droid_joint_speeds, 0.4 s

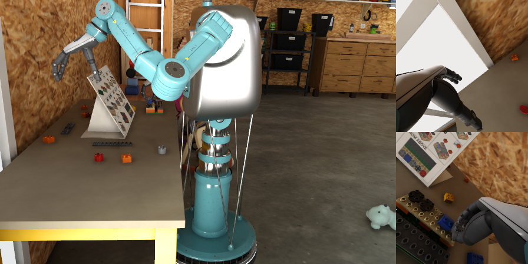R joints -24 42 38 91 71 -55 -35, 318 -583 780, 1 -1 -100, 100 3 1, 24, tips 15 27 124, 21 67 125, 4 67 125. L joints 48 50 -17 119 47 -101 36, 501 329 1041, 0 0 -100, -100 -8 0, 96, tips 15 12 123, 21 -106 124, 4 -106 125. Torso joints 302. Base. Camera 234 1419 1223, -10 -95 -31, -99 9 5

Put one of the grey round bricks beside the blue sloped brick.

[0.01, -0.01, -0.02, -0.02, -0.01, 0.02, -0.01, 0.90, 0.000, 0.000, 0.000, 0.000, 0.000, 0.000, 0.000, 0.000, 0.000, 0.00, 0.00, 0.00, 0.00, 0.00, 0.00, 0.00, 0.00, 0.000, 0.000, 0.000, 0.000, 0.000, 0.000, 0.000, 0.000, 0.000, 0.000, 0.000, 0.000, 0.000]
